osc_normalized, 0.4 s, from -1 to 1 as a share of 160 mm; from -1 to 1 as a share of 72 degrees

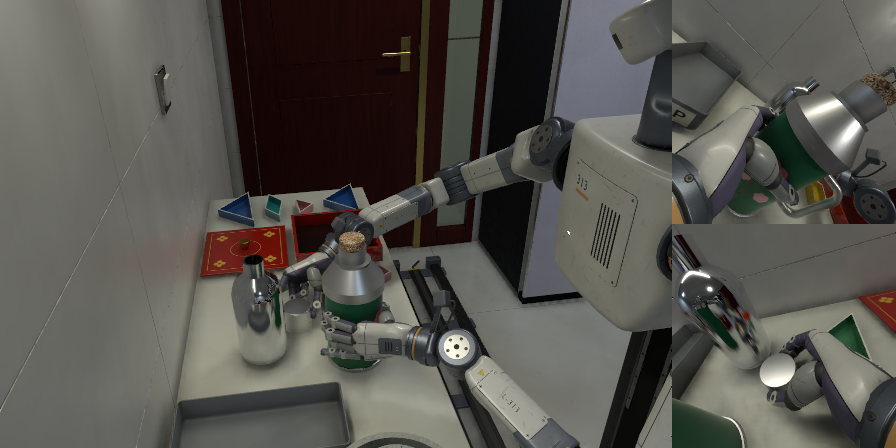R 608 -239 35, 23 74 -64, 95 -30 0, 53, tips 15 10 124, 24 77 125, 6 78 125, -10 43 56, -22 42 50. L 506 -123 113, 28 -96 -9, -96 -28 0, 96, tips 1 17 119, 22 -99 123, 4 -100 125, -14 -99 120, -31 -125 83. Base. Camera 637 697 750, -11 -87 -48, -99 15 -4

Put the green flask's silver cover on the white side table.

[0.001, 0.005, -0.001, 0.000, 0.000, 0.000, -0.25, -0.008, -0.164, 0.017, 0.009, 0.101, 0.010, 0.002, 0.095, 0.018, 0.000, 0.000, 0.000, 0.000, 0.000, 0.000, 0.000, 0.000, 0.000, 0.000, 0.000, 0.000, -0.79, 0.000, 0.000, 0.000, 0.000, 0.000, 0.000, 0.000, 0.000, 0.000, 0.000, 0.000, 0.000, 0.000, 0.000, 0.000, 0.000, 0.000, 0.000]
